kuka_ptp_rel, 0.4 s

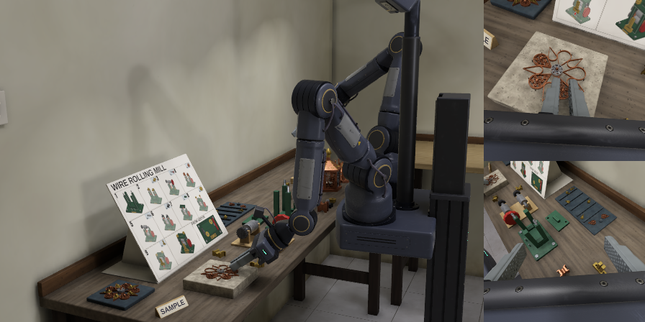R joints 29 -8 0 124 42 58 75, 364 -231 278, 45 65 -61, 78 -62 -9, 110. L joints 55 30 -14 125 121 50 8, 357 500 51, 80 16 -58, 21 -98 3, 12. Torso joints 515. Camera -203 1873 670, 35 -91 -22, -93 -36 -2

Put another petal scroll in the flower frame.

L: PTP_REL {A1 -0.32, A2 -2.72, A3 -0.03, A4 0.77, A5 -1.47, A6 -1.39, A7 1.84}
